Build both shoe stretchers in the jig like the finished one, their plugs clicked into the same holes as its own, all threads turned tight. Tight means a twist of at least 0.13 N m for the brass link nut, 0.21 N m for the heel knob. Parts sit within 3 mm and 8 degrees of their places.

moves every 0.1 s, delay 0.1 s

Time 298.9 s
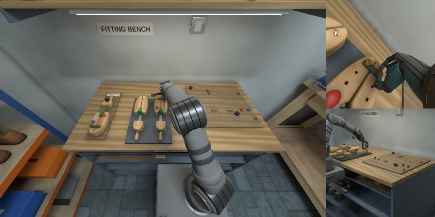C549 R501641393500600500502500600007t511525591i516552591m506538553e515562296 E500549

Rt500497500i500503500
R501500500500499500500t500497500i500503500
Rt501499500i499502500m500499504
Rt502500500m500498506
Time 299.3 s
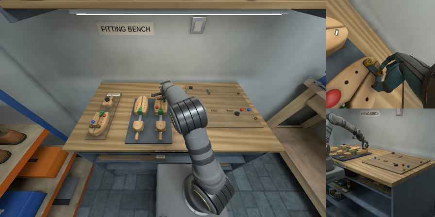C549 R501641393500600500501500600012t512522591i516555591m506538553e516562296 E500549

Ri499501500m500498506
Rm500500505
Rm500501504
Rt501500500
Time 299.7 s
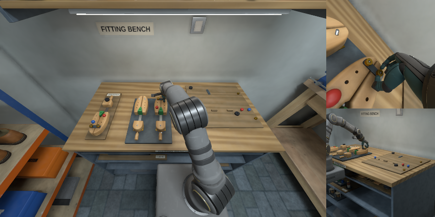C549 R501641393500600500500500600012t513522591i515556592m506536560e516562296 E500549

hold
hold
R501496500t500498500i499502500
R501493500
R500490500499497500500t500499500
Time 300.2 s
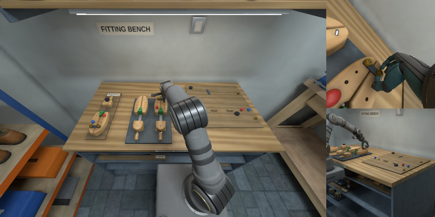C549 R501641393500600500500500600014t514521591i514557592m506537562e516562296 E500549

R498490501499492500500
R495492501500483500500
R492495501500475500500
R490497500500467500500
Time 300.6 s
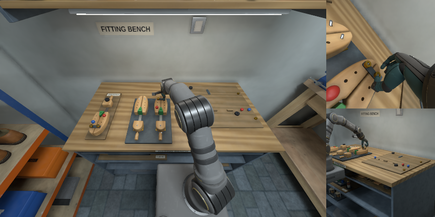C549 R499638393501600500487500599015t514520591i514558592m506537562e519561297 E500549

R488498501500462501500
R487499501500459501500
R487499501500458501500
R488500501500460501500e519519523
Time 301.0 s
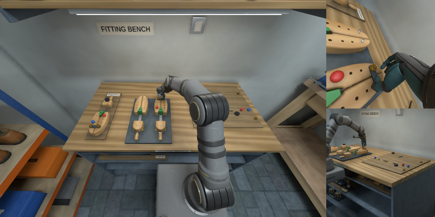C549 R495637393501600500443501582015t514520591i514558592m506537562e531562302 E500549

R489501500500464501500e512521522
R491505500500472501500
R494508500500481501500
R498510500
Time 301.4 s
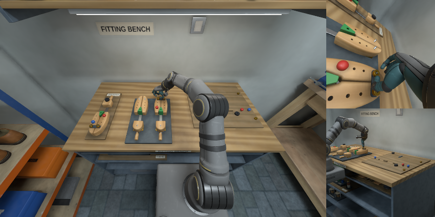C549 R491638393500600500414500552015t514520591i514558592m506537562e537569310 E500549

R500510500500497500500
hold
R500503500
hold
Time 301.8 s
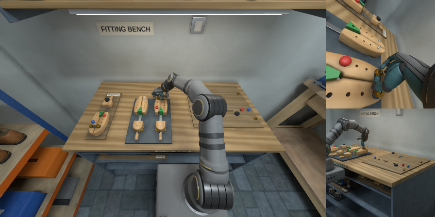C549 R490641393500600500412500547015t514520591i514558592m506537562e537572312 E500549

hold
hold
R501499500t501505500i501495500
R501498500
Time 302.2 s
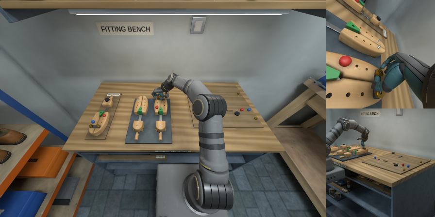C549 R490642393500600500412500547014t514520591i514558592m506537562e537572312 E500549

R501498500500501500500i500495500
R501499500500502500500t499500500i501495500
R500499500500503500500t499497499i500495500
R500499500500508500500i500495500
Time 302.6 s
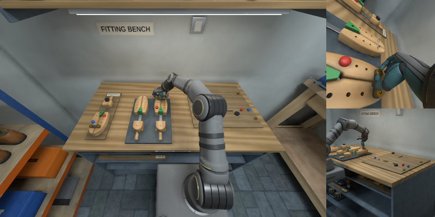C549 R490641394500600500413500549008t514524591i515552592m506537562e537572312 E500549

R501500500500526500500t500501499i500499499
R502501499499546500500t501504499i501498498m500500499
R502501499500558499500t501507498i501496497m500500497
R502500499500561500500i501494497
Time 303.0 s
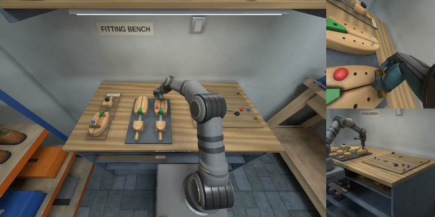C549 R490642393500600499437501577007t514524590i515551591m506537561e533567308 E500549

R502500499501563500500i501494498m500500497
R502500499501564500500m500500497
R501499499501565498500
R501498499501565498500m500500497
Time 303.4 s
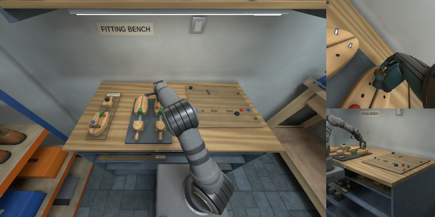C549 R491642393499600499510502599006t515525590i516551591m506537557e511565297 E500549

R500498499501565498500
R500498500501562499500
R500499499500544499500i501493496m500500498
R501500498500523499500t501506498i501491496
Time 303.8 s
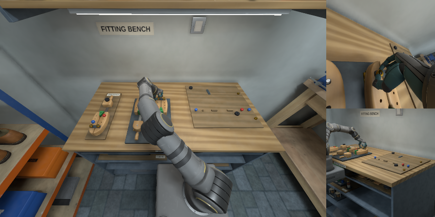C549 R491641393499600500578500562006t514525590i516551592m506537555e495581298 E500549

R501500498t501505499i501493497m500501498
hold
Rt501506498
R500500499499499500500t500505498
R500499499499498500500t500502499i500497499
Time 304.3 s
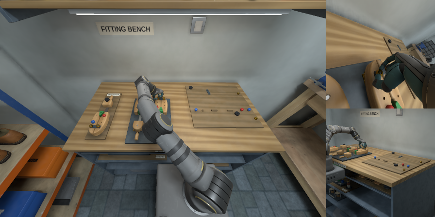C549 R491641393500600500585500552006t515526590i516550592m506538553e494587302 E500549

R500498499499494500500t500499500i500501500
R500497499500477500500t500498500
R501497500500458500500t500498500i500502500
R501497500500444501500t500497500i500502499
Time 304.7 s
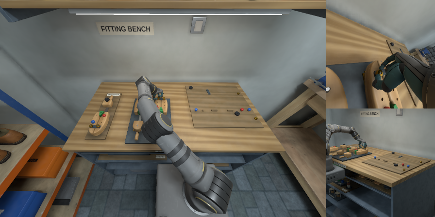C549 R491640393500600500575500566008t515524590i516552593m506538553e494584300 E500549

R501499500500439501500t500497500i500503499
R500500501500438501500t500499500i500503499m500499501
R500501501500438500500i499503500m500499504
R500499501500438500500m500498506
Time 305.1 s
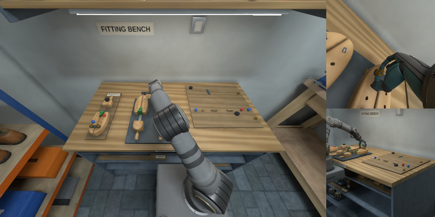C549 R491641393500600499509501600012t514522590i516556592m506537553e505567295 E500549

R500498501500439501500m500499506
R500496502501439502500i499500500m500500505
R500496502500440502500m500501504
R501498502500451502500e532524528
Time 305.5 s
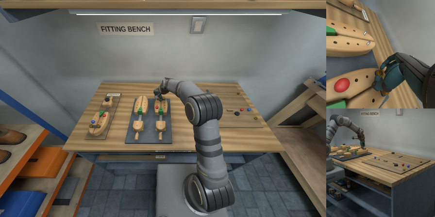C549 R490641393502600500437502578012t514522590i514557592m506536560e528564304 E500549

R501501501500466502500
R501502500500482502500
hold
hold
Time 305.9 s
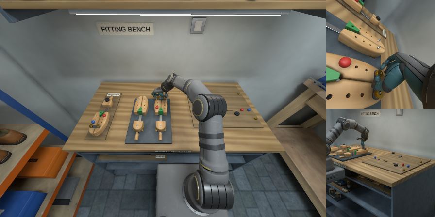C549 R490641393500600501412500547012t514522590i514557592m506537562e537571312 E500549

hold
Rt500502500i500498500
R501499501499501500500t500505500i501495500
Ri501495500
R500499501500502500500t500499500i501495500
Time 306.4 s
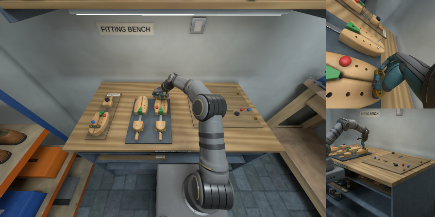C549 R490641394500600500412500547009t515524591i515554592m506537562e537572312 E500549

R500500500500503500500i501495500
R500500500500507500500t500500499i500499499
R501500500500519500500t500505498i500498498m500500498
R502500499500532500500t501506498i500498498m500500497
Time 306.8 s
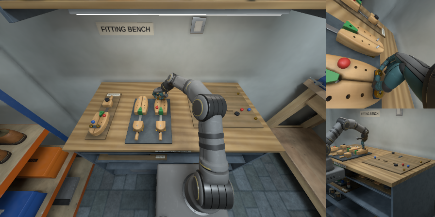C549 R490641394500600500415500553008t514523590i515551592m506537562e537571312 E500549

R501500499500541500500t500503499i500499499
R501500499500544500500t501502499i500498499m500500497
R501499499500544500500t501502499
R501498500501541500500t501503499i501496499m500500497
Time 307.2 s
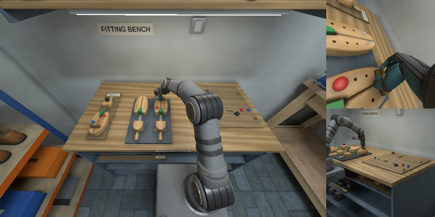C549 R491642393500600499451501587006t514525590i515551591m506537558e529564305 E500549

R501498500501529500500i501495498
Rt501504499m500500497
Rt501504498
Rt502506498i501493497m500500498
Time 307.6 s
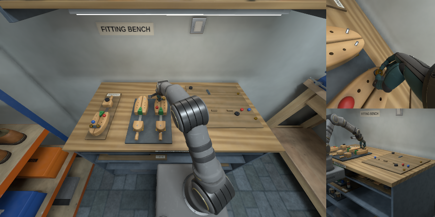C549 R491641393499600500481500598006t514525590i515551591m506537555e517563299 E500549

Rm500501498
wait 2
R500498500500499500500t501503499i501496499
R500497500500494500500t500500499i500499500m500499501
R499498500499477500500t500499500i500501500
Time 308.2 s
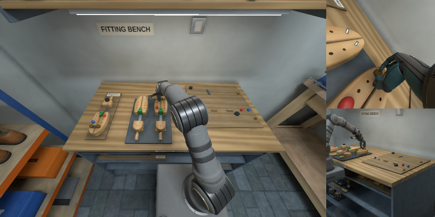C549 R491641393500600500480500598007t514525591i515551592m506538553e517563299 E500549

R499498500499459499500t500498500i500502500
R500497501500446500500t500497500i500503499
R501496501501444501500t500497500
R501498501501455502500t500499500i499504500m500500502
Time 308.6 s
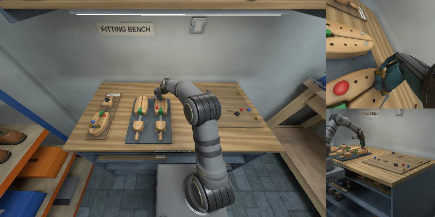C549 R490641393502600499442502581009t514523591i515553592m506537554e529564305 E500549

R501502501500469502500i499503500m500500505
R500503500499484501500m500500505
R501502500t501501500m500500505
Rm499500504
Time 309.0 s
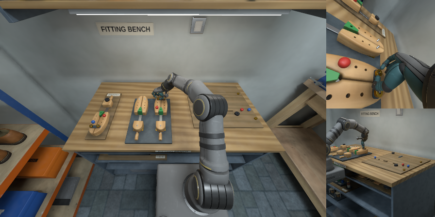C549 R490641394500600500412500548012t514522591i514556592m506537558e538572312 E500549

hold
hold
Rt500502500i500497500m500500501
R500499500t500505500i500495500
R500499500500501500500
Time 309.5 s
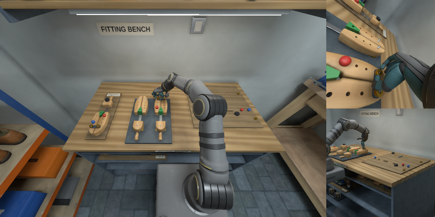C549 R490641394500600500412500547011t514523591i514556592m505537562e538572313 E500549

R500499500500502500500t500499500i501495500
Ri501495500
R500500500500503500500i500499500
R501500500500508500500t501508497i501494497m500500499
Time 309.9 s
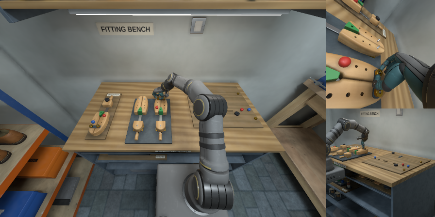C549 R490641394500600499413500549008t514523591i515551592m505537562e538572312 E500549

R501499500500513500500t502516493i502488492m500500497
R501499500501516500500t503520490i504484489
R501499500501517500500m500500497
R501499500500518500500t503520489i504482488m500500497
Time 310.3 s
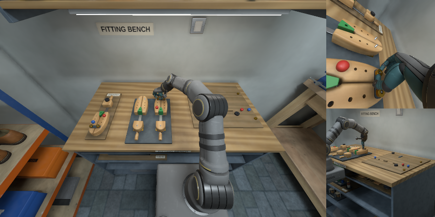C549 R490641394500600500420500560006t514525590i515550592m505537560e536569310 E500549

R500499500500518500500t502516492i503485491
R500499500500517500500m500500497
R500499500500517500500t503518490i503483489
R500500500500517500500t504520489i503482487m500500498
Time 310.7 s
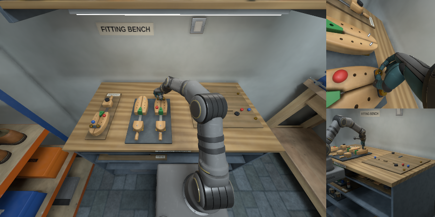C549 R490641394500600500435500576006t513525591i516551592m505537557e532566307 E500549

R500500500500518500500m500500498
R500500500500518500500m500500498
R500500500500517500500m500501498
R501500500500517500500
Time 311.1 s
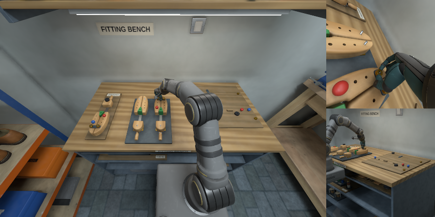C549 R490641394500600500453500588005t512526591i516551592m505537554e527563303 E500549

R501500500500516500500
R501500500500512500500
R500500500
hold
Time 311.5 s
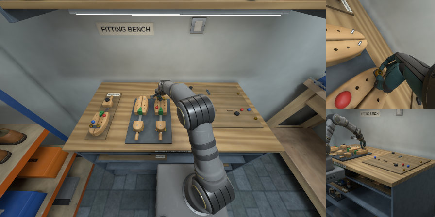C549 R491641394500600500471500596006t511526591i516550592m505538553e521563300 E500549

hold
R500499500500498499500t505515492i502486491
R500498500500494499500t502505498i501495498
R499498500499479499500t500499500i499500500
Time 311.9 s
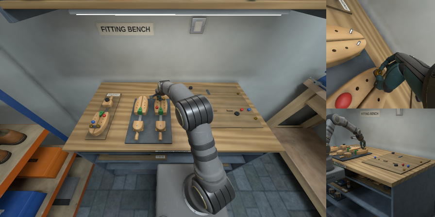C549 R491641394500600500472500596006t512526591i516550592m505538553e520563300 E500549

R498498500499463500500t499498500i499501500e535507519
R499497501499452501500t500498500i500502500
R500497501500450501500t500498500i500502500
R501498501501459501500t500497500i500504500
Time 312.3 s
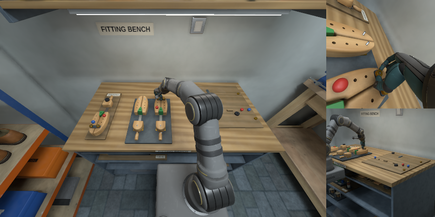C549 R490641393501600499439502579009t511524591i515552592m505538553e530565305 E500549

R501502501501471501500
R501502500500485501500t501499499i499503499m500499503
Rt502501499m500499506
Rt502501500m500499506
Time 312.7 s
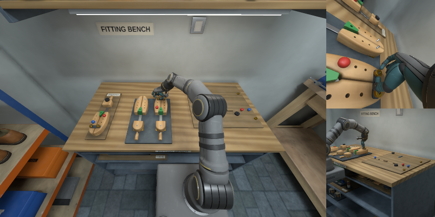C549 R490641394501600500412500548013t511521591i515556592m505537554e537572312 E500549

Rt502501500m500500504
R500500500m500500503
hold
Rm500500502
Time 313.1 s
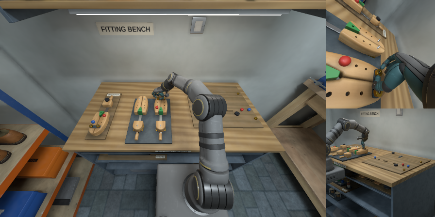C549 R490641394500600500412500547012t514522590i515557591m505537560e537572312 E500549

Rt501505500i500495500m500500502
hold
R500500500500501500500t500503500
Rt500498500i501495500
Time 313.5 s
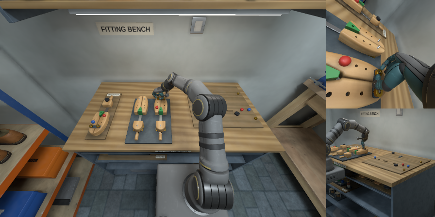C549 R490641394500600500412500547007t514525591i515553591m505536562e537572312 E500549

R500500500500502500500i501495500
R500499500500504500500i500497500
R501499500500515500500t500503499i500499499
R502500499500533500500t501506498i501497498m500500498
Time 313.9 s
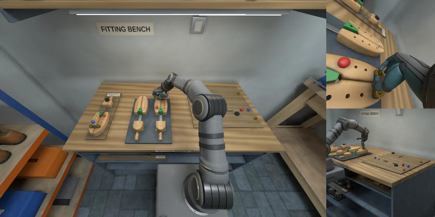C549 R490641394500600500414500551008t514522591i515550592m505536562e537571312 E500549

R502501499500548500500t501508497i501496497m500500497
R502500499500555500500i501495497
R502500499500557500500t501507498i500493497m500500497
R502500499500558500500m500500497
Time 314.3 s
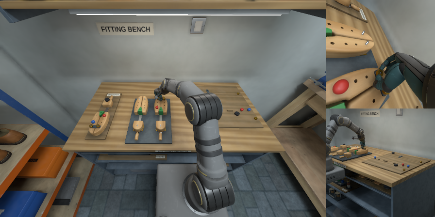C549 R490641394500600499456501590006t513525590i516551591m505536560e528564304 E500549

R502500499500558499500i501493497
R504499500501558499500m500500497
R505499499501558498500
R502498499501558498500
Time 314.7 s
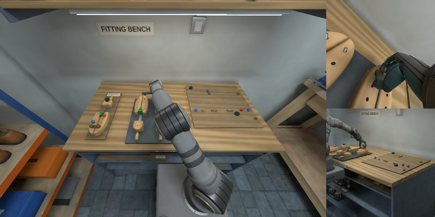C549 R491641393499600499526501597006t514525590i515551591m505536556e505567296 E500549

R501498499501547498500t502505498i501493497m500500498
R501499498501528499500t502506497
Rm500501498
R501499498
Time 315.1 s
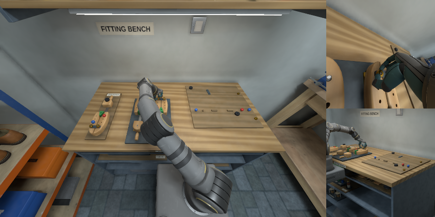C549 R491641393501600500570499571005t515526591i515551592m505537554e495580297 E500549

Rm500501499
hold
Rt500503499i501496498
R501498499499498501500t499500500i500499500
R501497499499487501500t500499500i500501500
R501497500499469501500t500498500i500502500
R500497500500454500500t500497500i500502500
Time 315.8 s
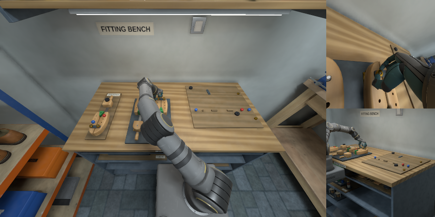C549 R491641393500600500568500573007t516525591i515552592m505538553e495580297 E500549

R501498501500447500500t500497500i500502500
R500500501500445501500i499503500m500499501
R500500501500445501500t499500500i499503499m500499505
R500498501500445501500m500498506
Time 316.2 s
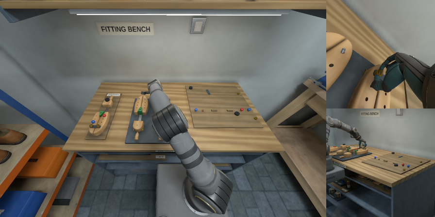C549 R491641393501600499513501599012t516522591i515554592m505538553e506567296 E500549

R500497501500446501500m500499506
R500496502500446501500m500500505e554508527
R499497502500446502500e545518529
R500499502500452502500m500501502
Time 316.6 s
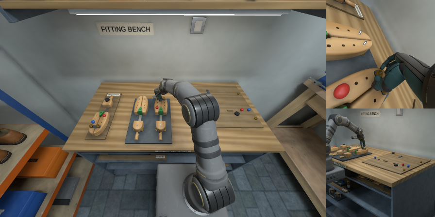C549 R490641393502600499447502585011t515522591i514557591m505536560e527564304 E500549

R501501501500463503500
R501503500500477502500
hold
hold
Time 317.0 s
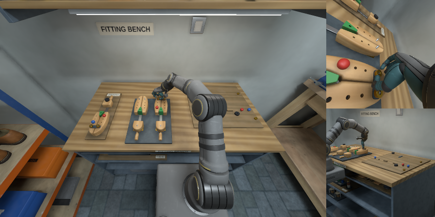C549 R490641394500600500413500549012t515522591i514557591m505537562e537571312 E500549

hold
R501499500i500497500
Ri501495500
R501499500500501500500
R501499500500502500500i501495500
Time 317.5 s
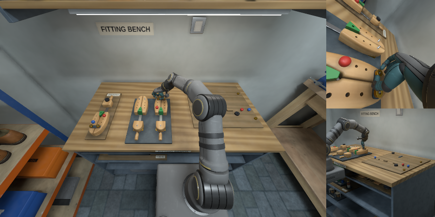C549 R490641394500600500412500547011t515522591i515554591m505537562e537572312 E500549

R501499500500503500500i500495500
R501500500500504500500i500495500
R501500500500508500500t500508497i501494497m500500499
R501500500500512500500t501515493i502489492m500500497
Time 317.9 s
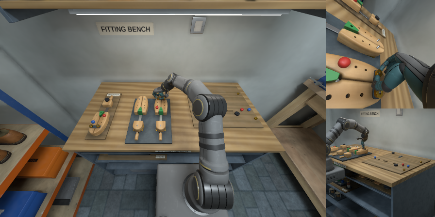C549 R490641394500600500413500550009t515522591i515550592m505537562e537571312 E500549

R501499500500516500500t502520490i504484488
R501499500500517500500m500500497
R501499500500517500500t502516492i503485491m500500497
R501499500500517500500t502511495i502489494
